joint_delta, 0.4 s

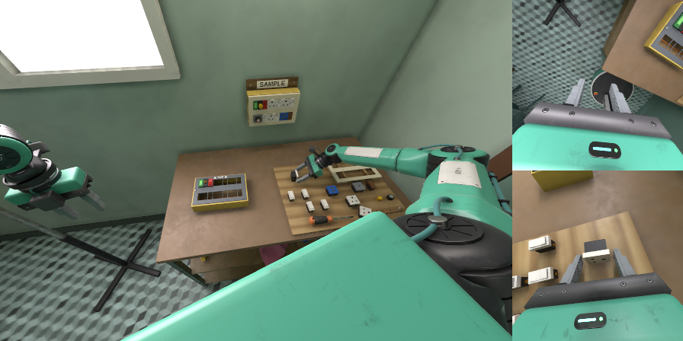R joints 48 71 -80 79 139 -47 -96, 549 -454 36, 25 66 -70, 93 -36 0, 60. L joints 88 59 -81 119 93 -97 59, 497 277 317, 0 1 -100, -1 -100 -1, 48. Torso joints 704. Base. Head -24 49. Camera 126 -33 713, 60 -27 -75, -41 -91 0

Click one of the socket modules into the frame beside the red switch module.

R500499501498501498500474 B500500500 E501500
